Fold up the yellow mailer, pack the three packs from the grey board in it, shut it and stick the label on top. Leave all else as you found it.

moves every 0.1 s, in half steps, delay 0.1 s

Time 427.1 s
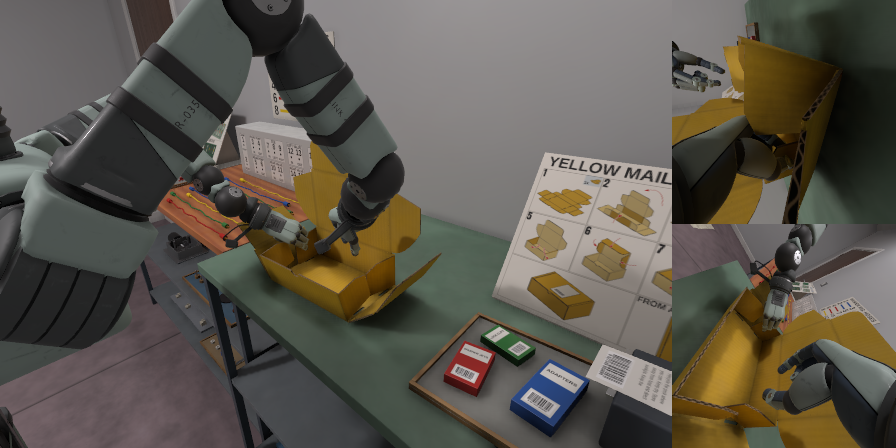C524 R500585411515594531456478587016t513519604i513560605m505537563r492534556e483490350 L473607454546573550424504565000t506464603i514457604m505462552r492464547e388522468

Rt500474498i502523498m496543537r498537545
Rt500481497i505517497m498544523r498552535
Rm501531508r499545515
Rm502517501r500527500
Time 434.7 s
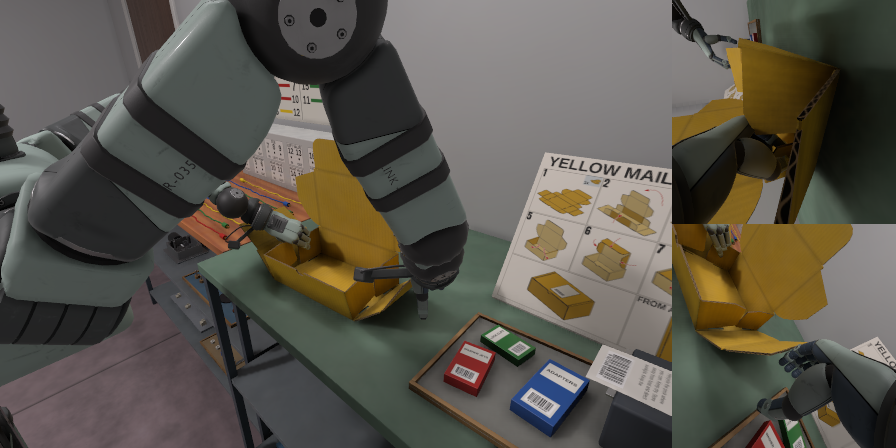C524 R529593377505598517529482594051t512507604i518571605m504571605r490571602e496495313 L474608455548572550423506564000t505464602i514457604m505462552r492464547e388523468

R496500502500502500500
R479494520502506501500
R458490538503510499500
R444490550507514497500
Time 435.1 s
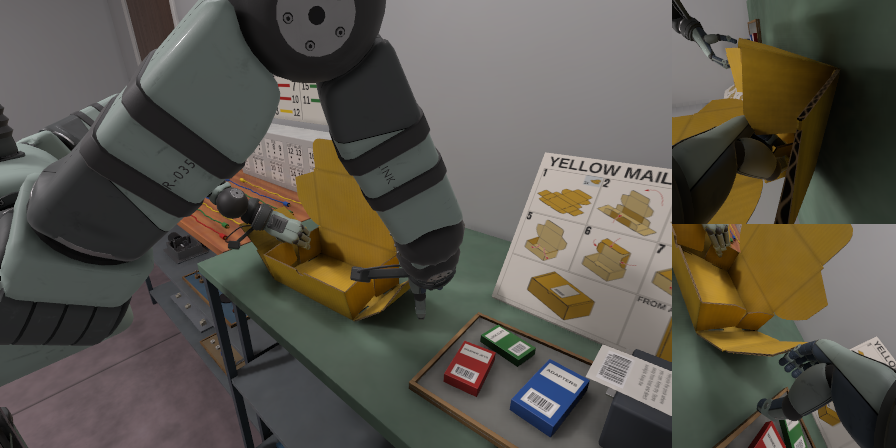C524 R526592379505598518531481593051t512507604i518571605m504571605r490571602e495493316 L474608455548572550423506564000t505464603i514457604m505462552r492464547e388523468

R437492553508516495500
R434494551509518496500
R432496546512516496500
R450502533
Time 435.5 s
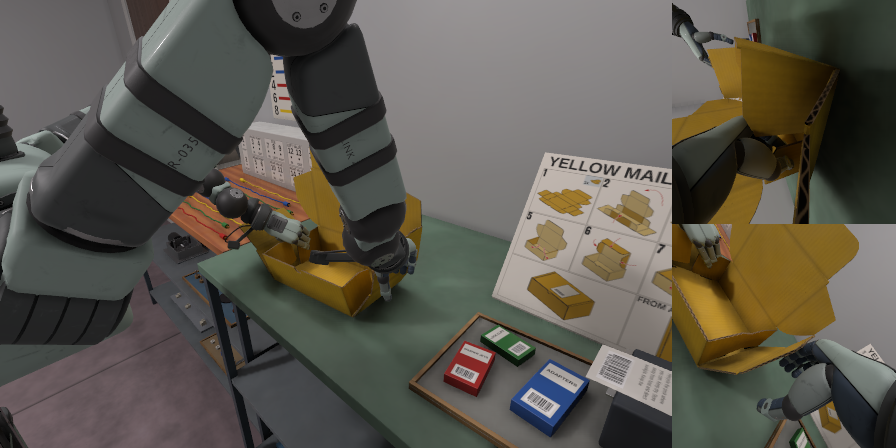C524 R516591388510597522541476588051t512507604i516570605m504571605r490571602e493490322 L474608455547572551423506564000t505465603i514457604m505462552r492464547e387523468

R474504519501500498500 Lt514459472i508534472
L499522490
Ri503501500 L499522490
hold
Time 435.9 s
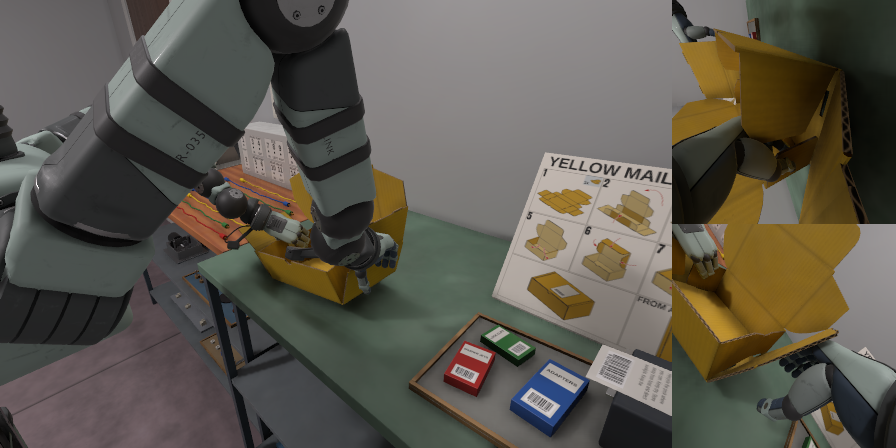C524 R510591392512596525544472585051t512507604i517571605m504571605r490571602e492490325 L474608456547572551423506564000t505468603i515459603m505462553r492464547e387524468

hold
hold
hold
R510500495497496501500
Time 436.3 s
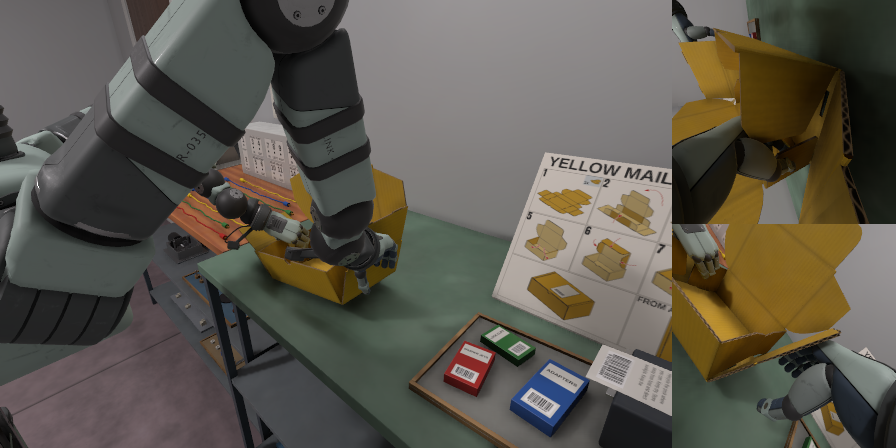C524 R510591392512596525544472585051t512507604i518571605m504571605r490571602e492490326 L474608456547572551423506564000t505468603i515459603m505462553r492464547e387524468

R522500487495494501500
R529500483495494501500
R529500483495492501500i500501500 L498524492500502507500
R528500482495492501500
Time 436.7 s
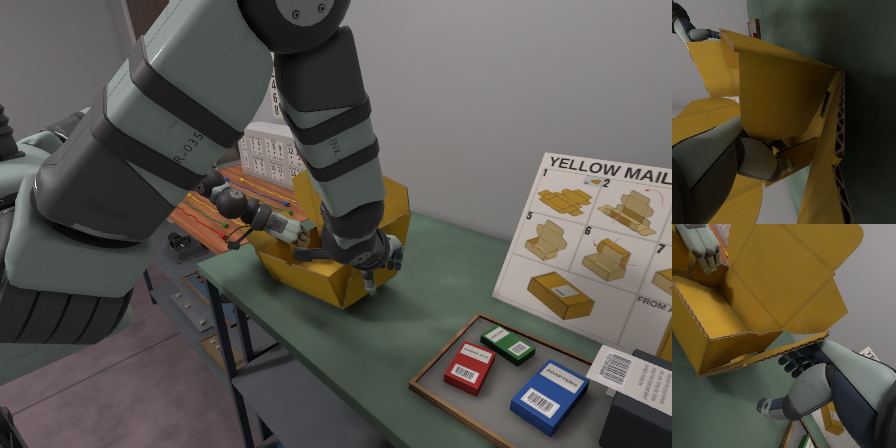C524 R513591390511597523542475587051t512507604i519571605m504571605r490571602e492490323 L474608455548572550423506564000t505467603i515459603m505462553r492464547e387524468

R526500481495494501500
R526502481496494502500i499501500
R525502482497494501500i499501500
R523502481497496501500i499500500
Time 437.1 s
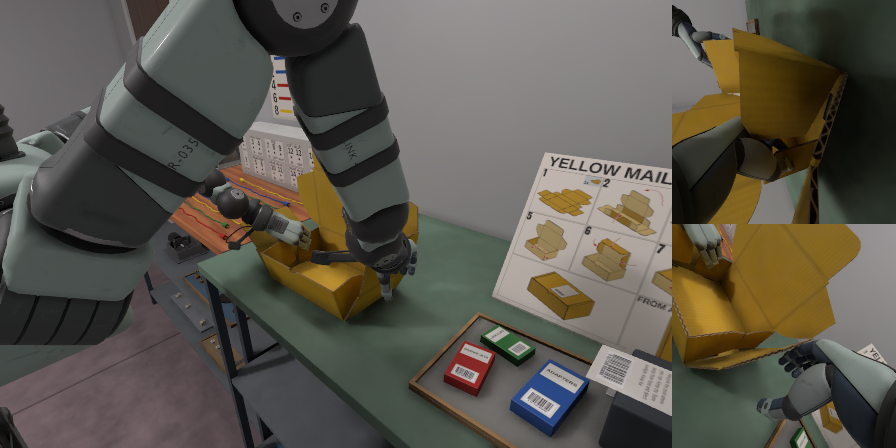C524 R519591386508598520538478590051t512507604i518571605m504571605r490571602e493491319 L475608454547572551423505564000t504467603i515459603m505461552r492464547e388523468

R520502482497496501500
R514502488
hold
hold
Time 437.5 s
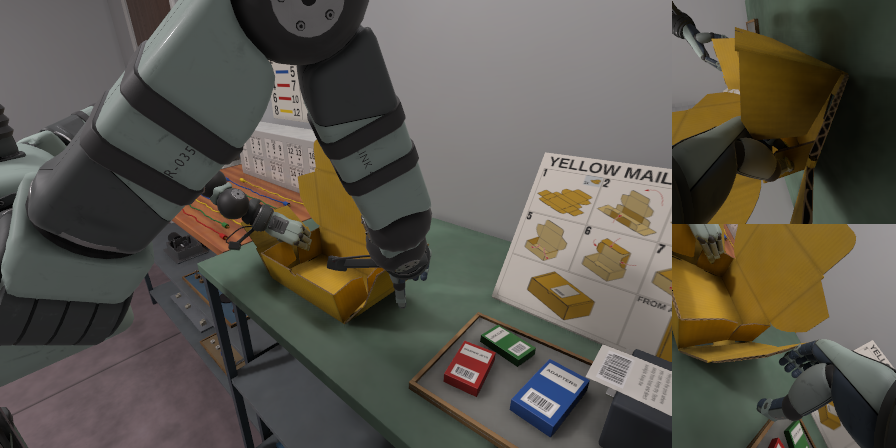C524 R523592382507598519535480591051t512507604i517572605m504571605r490571602e494492317 L475608454547572551423505564000t504466603i515459603m505461552r492464547e389523467

hold
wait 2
R497500501
R495498501
hold
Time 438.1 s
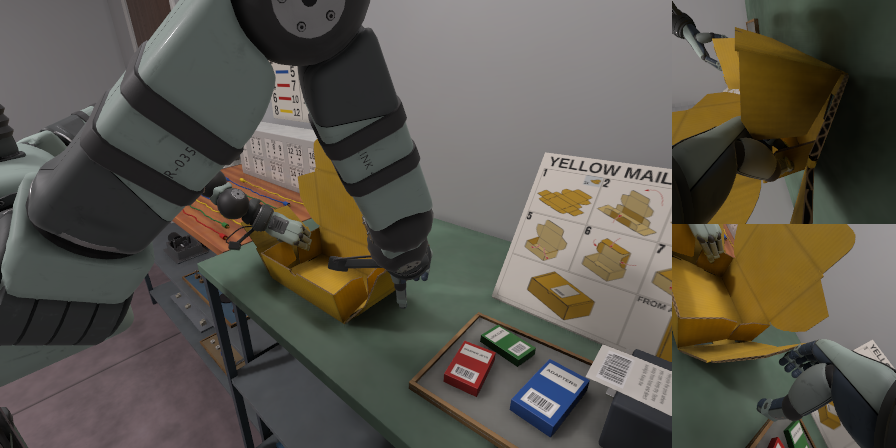C524 R523592382507598519535480591051t512507604i517572605m504571605r490571602e494492317 L475608454547572551423505564000t504466603i515459603m505461552r492464547e388523467

R499500502
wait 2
L491520499
L491514499
L491508499
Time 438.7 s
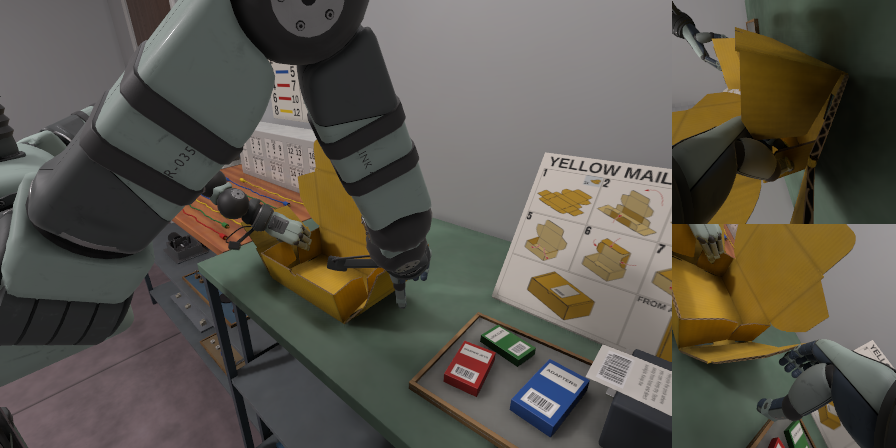C524 R523592382507598519535480591051t512507604i517572605m504571605r490571602e494492317 L475608454547572551423505564000t504466603i515459603m505461552r492464547e388523467

L491502499
L494498499
L496496500
L497496498
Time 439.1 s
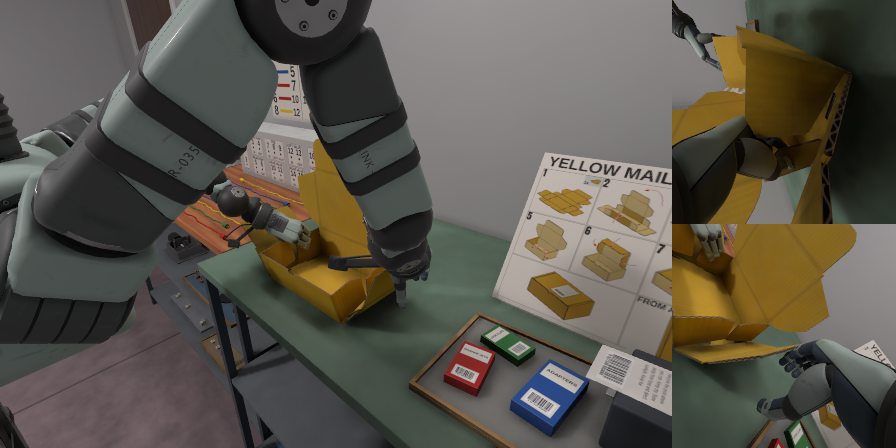C524 R523592383507598519535480591051t512507604i517572605m504571605r490571602e494492316 L474607455546573550423504564000t506466603i515458604m505462553r492464547e388522467

L497498498
hold
hold
hold
R476498497500508500500
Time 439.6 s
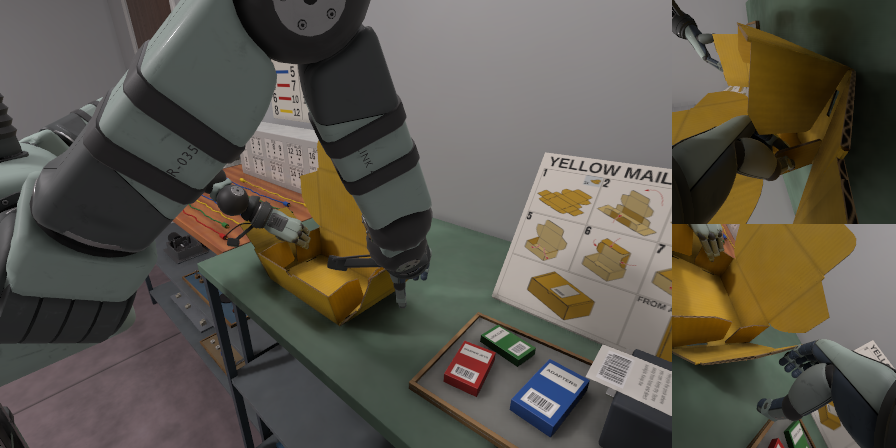C524 R523592383507598519535480591051t512507604i517571605m504571605r490571602e494492316 L474607455546574550423504564000t506466603i515459604m505462553r492464547e388521467

R453498497500516500500
R441496501501520498500
R444496508504518498500
R447496514505514496500
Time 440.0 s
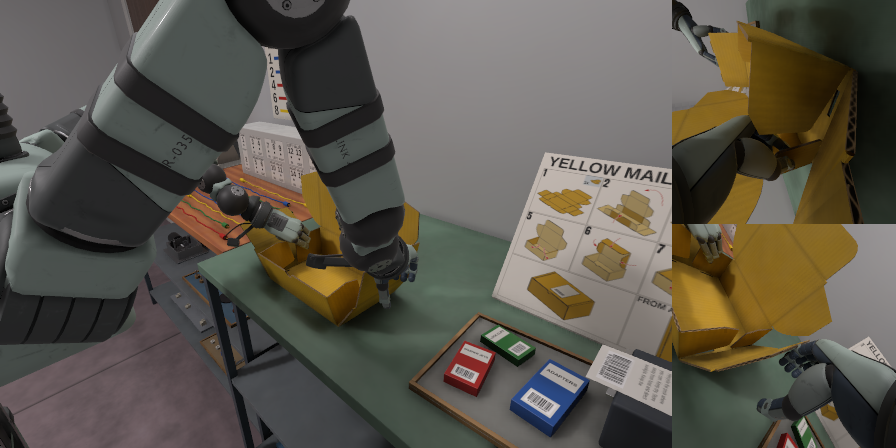C524 R515591382509598519544479588051t512507604i517572605m504571605r490571602e491489318 L474607455546574550423504564000t506466603i515459604m505462553r492464547e388521467

R450498521507510497500i501499500
R451498526507510497500
R457500528505508496500
R472500518504504498500
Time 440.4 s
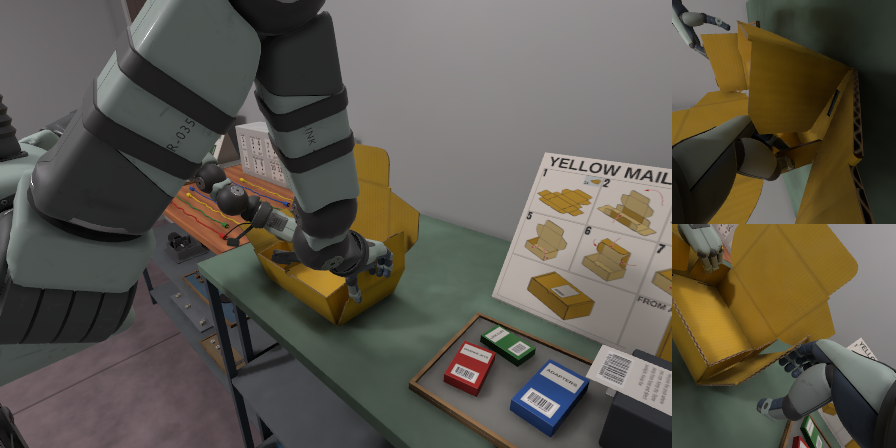C524 R504591387513597522551474582051t512507604i518571605m504571605r490571602e487486329 L474607455546574550423504564000t506466603i515459604m505462553r492464547e388521467

R487500506 Lt512461473i508534471
hold
hold
hold
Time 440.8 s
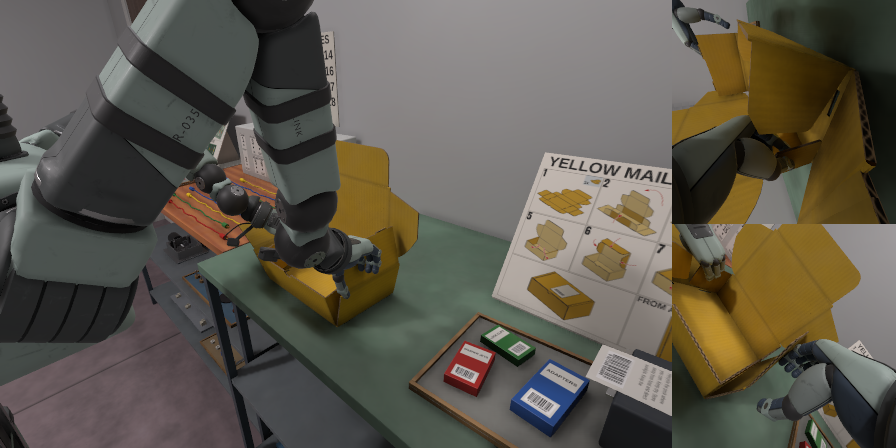C524 R502591389514596523552473581051t512507604i518571605m504571605r490571602e487486331 L474607455546574550424504564000t505466603i515459604m505462553r492464547e388521467

hold
hold
R499498497i499501500
hold
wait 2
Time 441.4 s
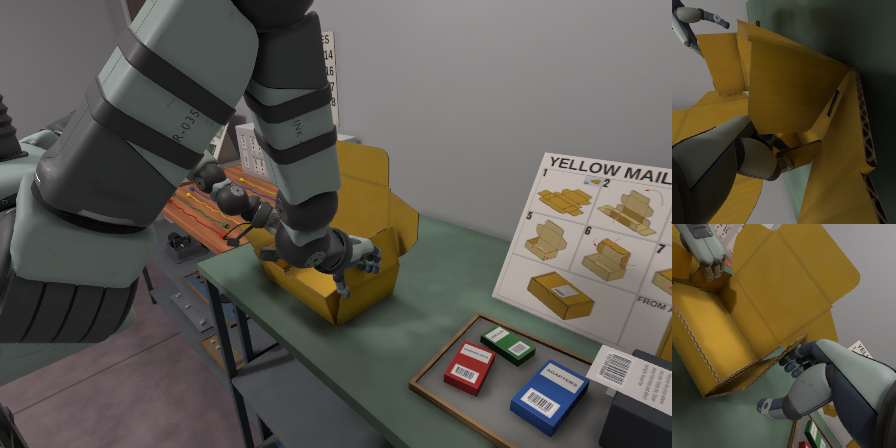C524 R502591389514596523552473581051t512507604i517571605m504571605r490571602e487486331 L474607455546574550423504564000t505466603i515459604m505462553r492464547e388521467

L498502499
L498508499
Ri501501500 L498510499
L498512499
hold
